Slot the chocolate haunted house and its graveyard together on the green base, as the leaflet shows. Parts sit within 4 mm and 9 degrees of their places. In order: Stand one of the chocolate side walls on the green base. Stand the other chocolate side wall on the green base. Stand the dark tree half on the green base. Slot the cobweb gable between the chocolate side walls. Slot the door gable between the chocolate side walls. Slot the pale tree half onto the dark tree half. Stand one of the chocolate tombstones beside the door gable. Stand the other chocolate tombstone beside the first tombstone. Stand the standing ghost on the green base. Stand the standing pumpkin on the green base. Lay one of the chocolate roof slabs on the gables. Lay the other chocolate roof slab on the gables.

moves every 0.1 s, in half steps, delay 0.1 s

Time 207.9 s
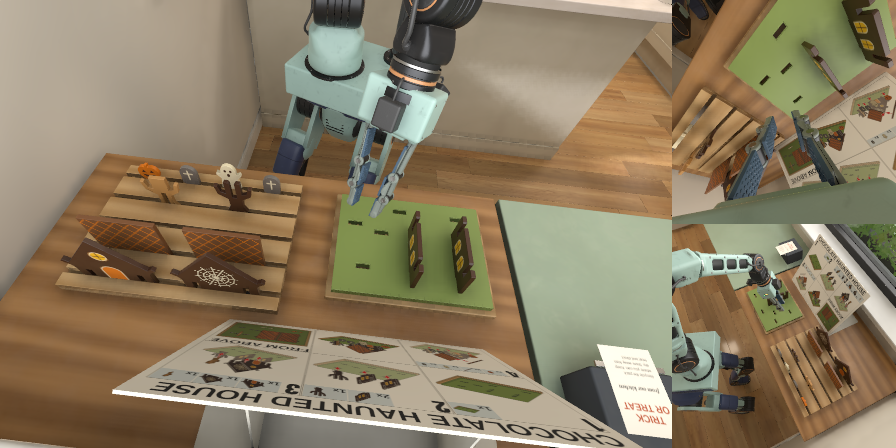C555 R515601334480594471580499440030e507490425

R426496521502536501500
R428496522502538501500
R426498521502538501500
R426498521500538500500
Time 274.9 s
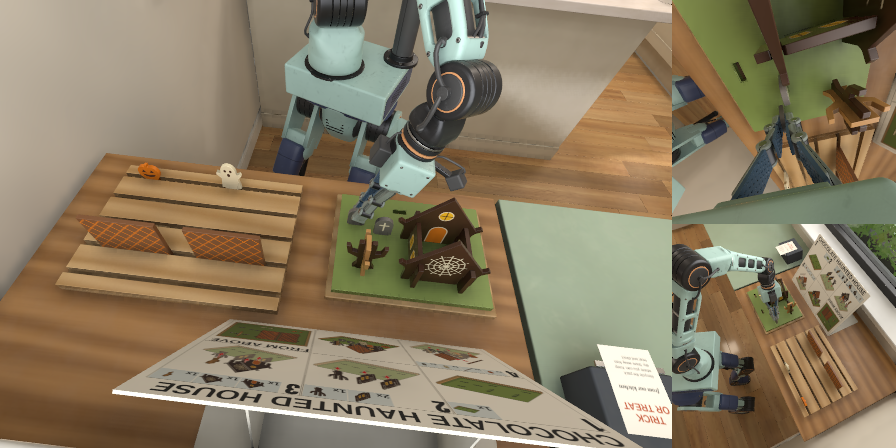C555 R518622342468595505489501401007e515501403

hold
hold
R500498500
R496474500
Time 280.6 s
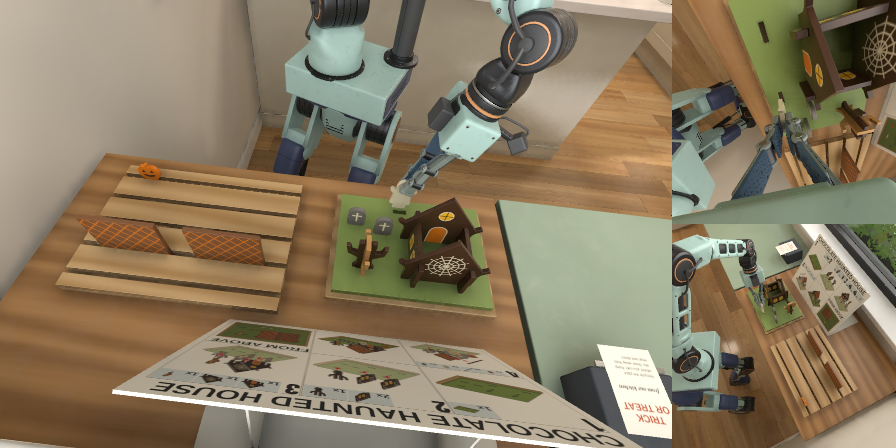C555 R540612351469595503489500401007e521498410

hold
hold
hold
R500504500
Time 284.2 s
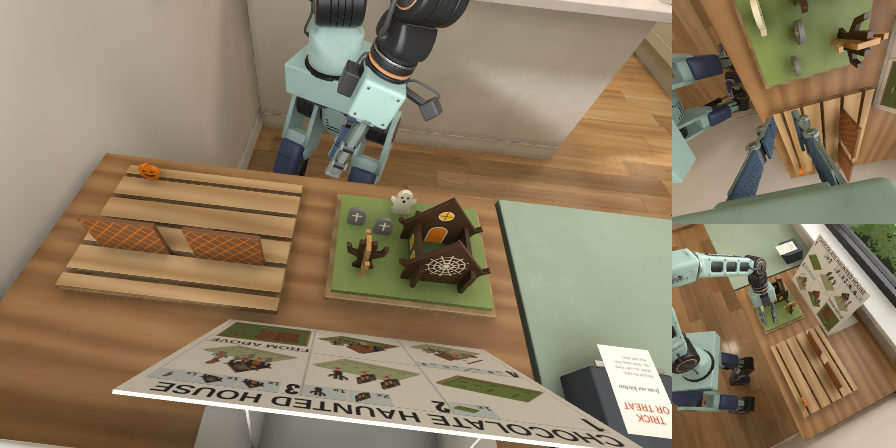C555 R499602356469595502490499401030e508490428

R393504513501500503500
R394506514
R394508514499500504500
R392510515
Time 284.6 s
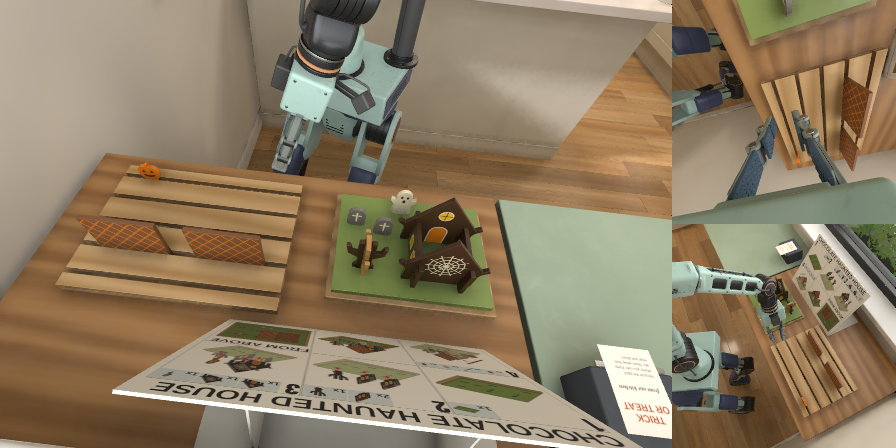C555 R478603359468595503490500401030e505489430

R394510514
R394512514
R393512513
R393514512
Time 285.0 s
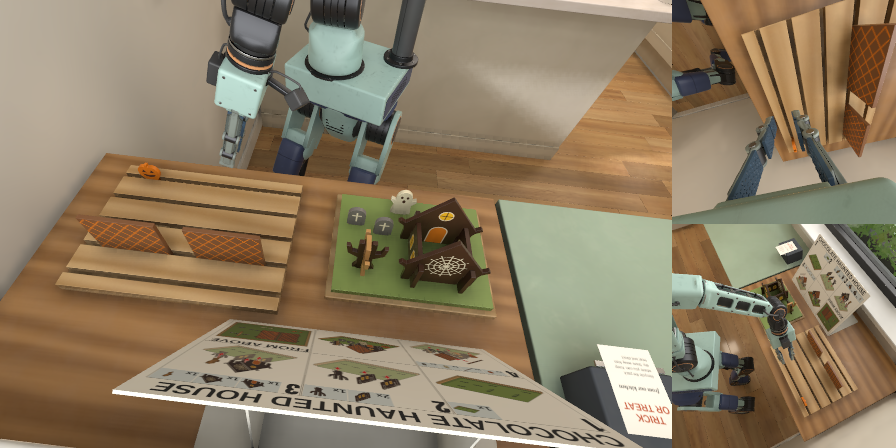C555 R455606363468595503490499401030e500489429

R395516512
R397518513499500504500
R400520512
R407524510
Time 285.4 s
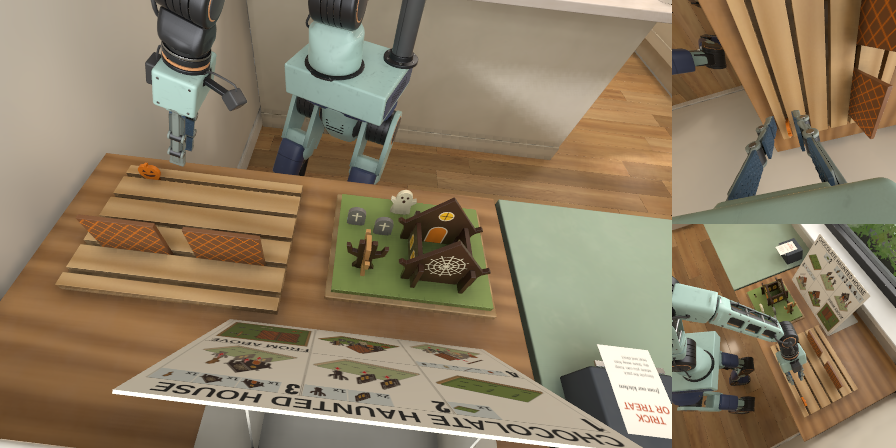C555 R428610366467594503490499401030e492492422

R429524508
R453522506
R478512502
hold
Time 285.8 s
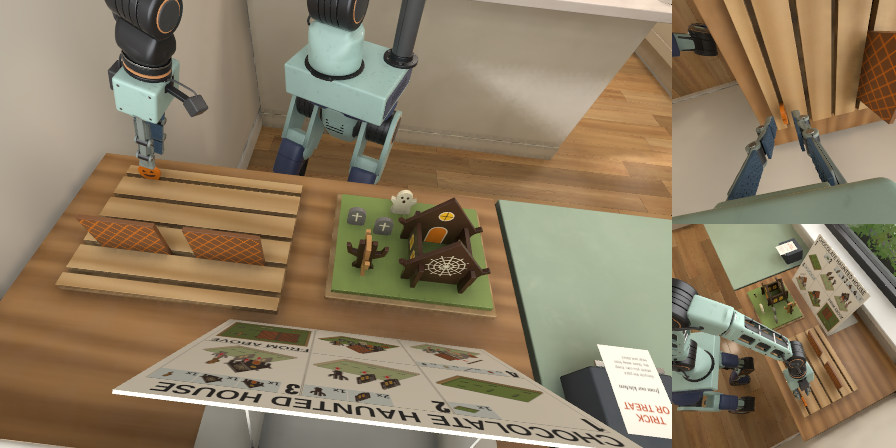C555 R417615368467594503490499401030e487495418

hold
hold
R486534503
R474562507
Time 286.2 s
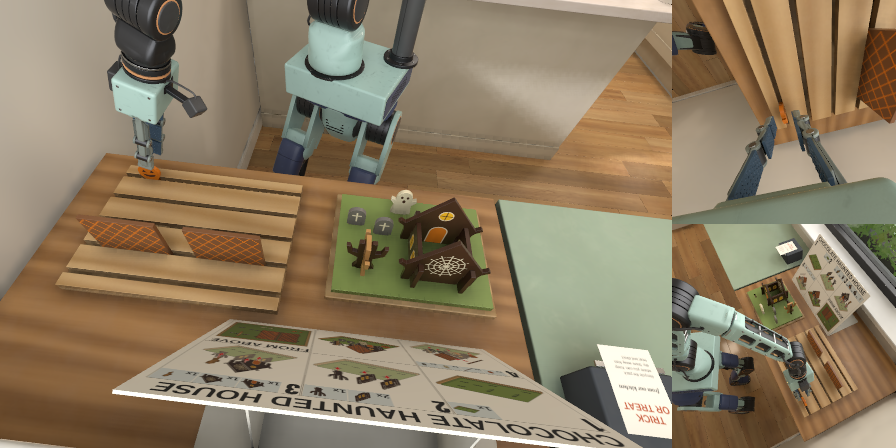C555 R416617368466594502490499401030e485496416

R476556506
R489528502
R497510501
hold
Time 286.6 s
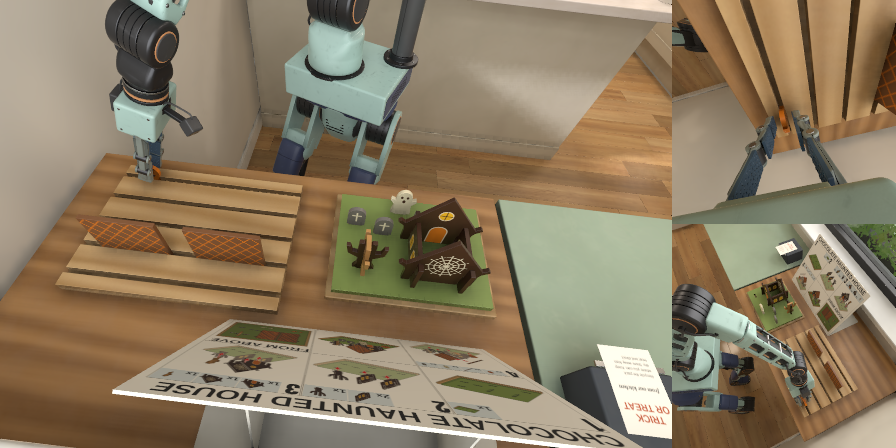C555 R413625369466594503490499401030e481499412

hold
R501500498502500501470
hold
R500500500
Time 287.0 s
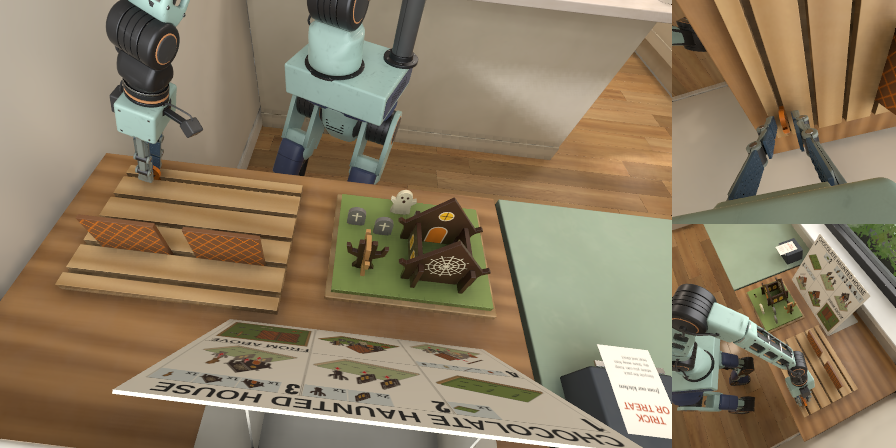C555 R413626369466594503490500401019e482499411

hold
hold
hold
hold
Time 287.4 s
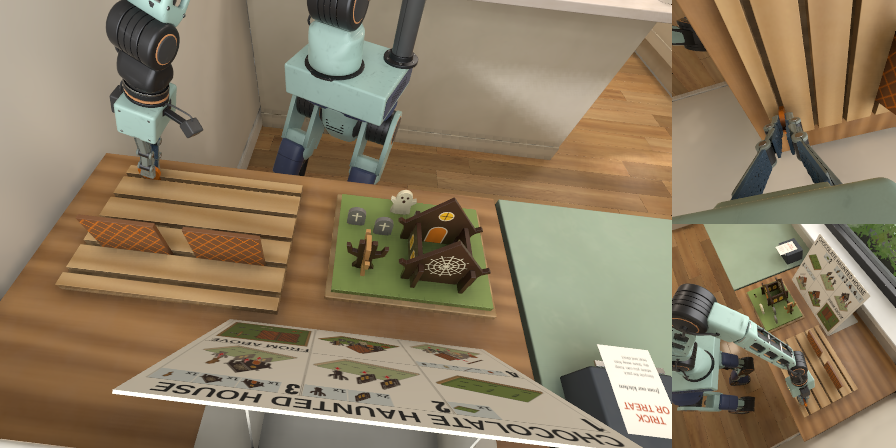C555 R413625369466594503490500401007e482499411

hold
R501476498
R505450498
R534440495
R563448491
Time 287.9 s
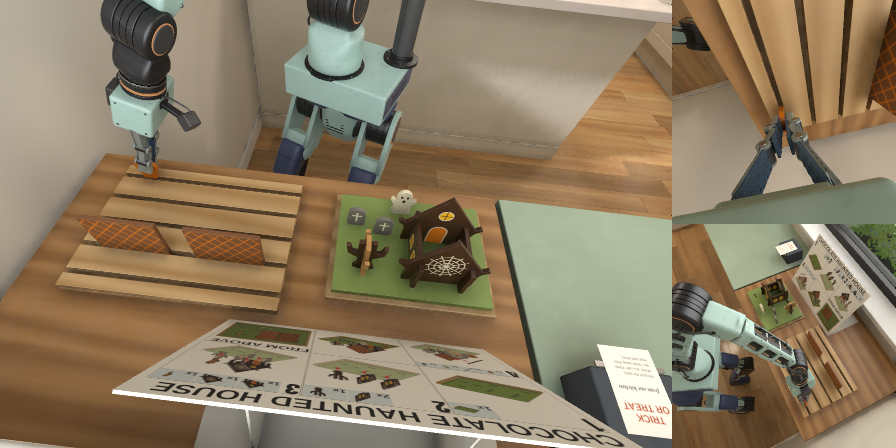C555 R413620368466594503490499401007e483497414

R585458489
R599468488
R601476486
R604478485501500498500
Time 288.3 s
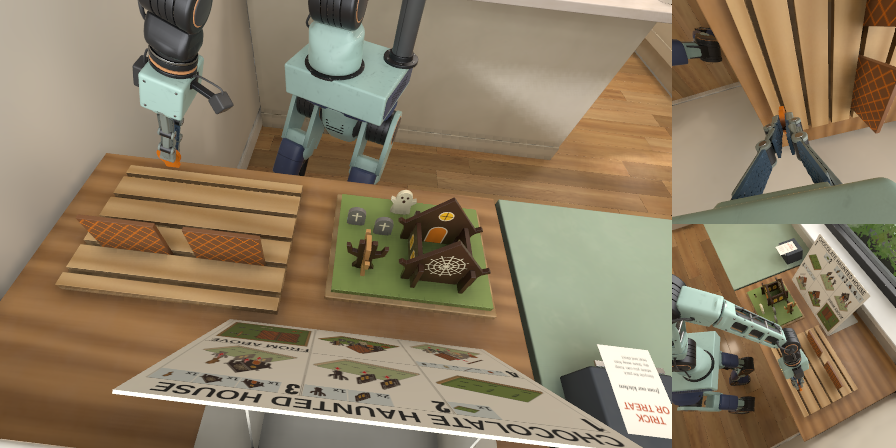C555 R434610366465594503490499401007e495491424

R603482487
R605484488
R603484487
R606486486
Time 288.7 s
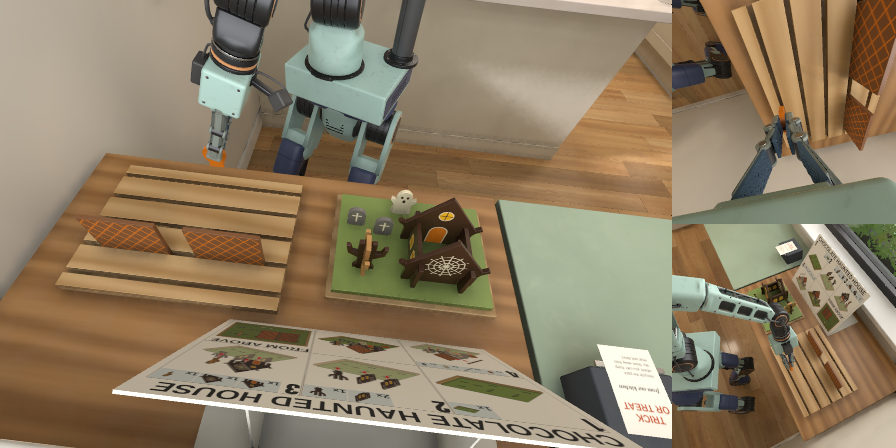C555 R457605362466594502490499401007e502489430

R606488486
R606488486
R606488486
R606490486
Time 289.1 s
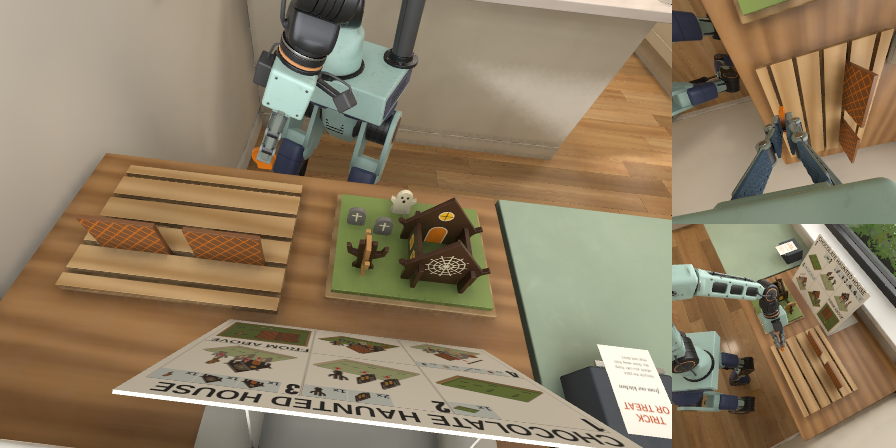C555 R480602359466594502490499401007e506489431

R606492486
R606494486
R606494486
R604496485
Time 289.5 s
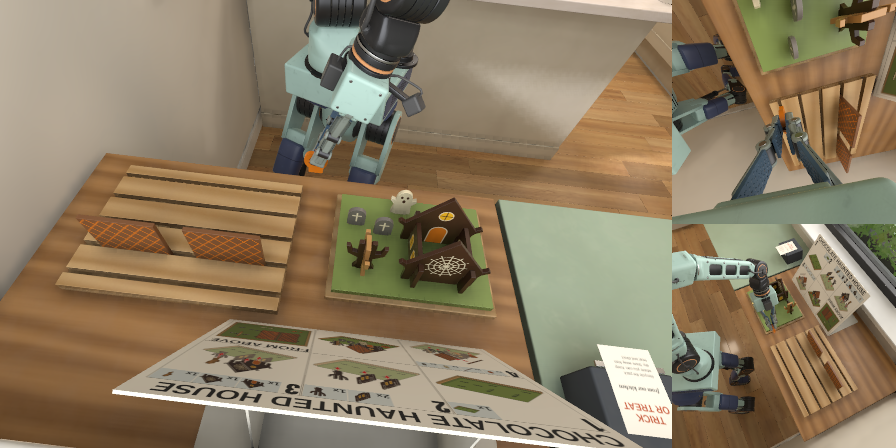C555 R504600356466594502490499401007e510490426

R604498485
R608500485
R608502485
R606504484e532522454
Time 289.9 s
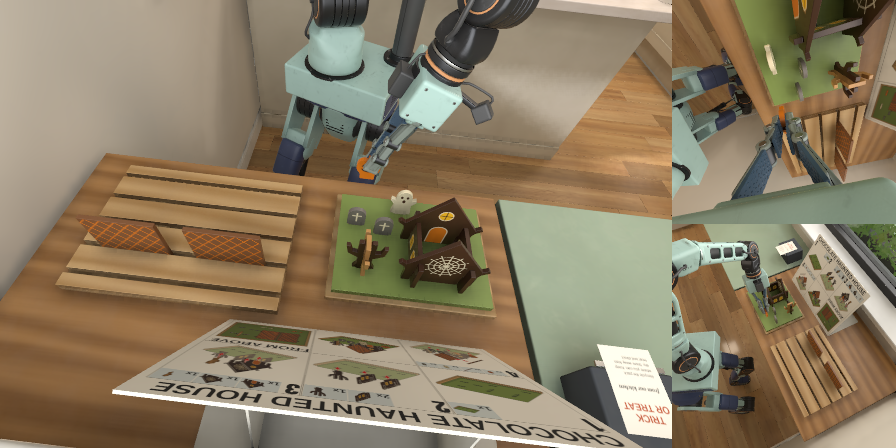C555 R527600352466594503490499401007e517493418

R606510486500500500500
R604516485
R601522486
R599532486
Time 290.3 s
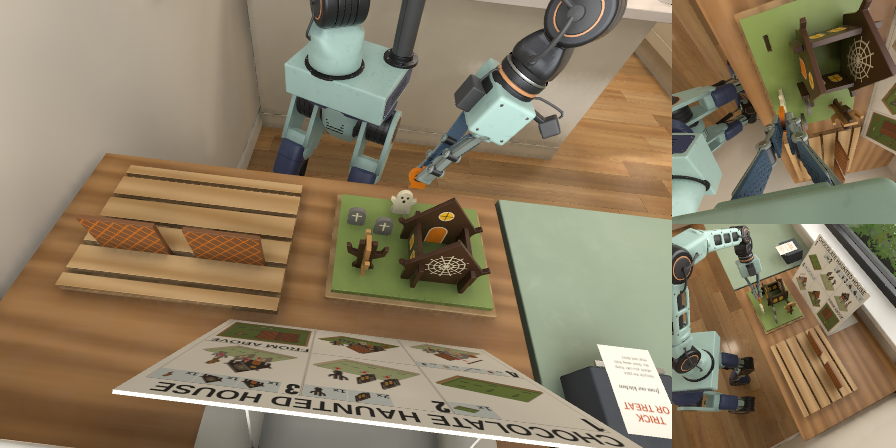C555 R551602349466594503489499401007e527500408

R588550488
R574564491
R547562494
R520552497
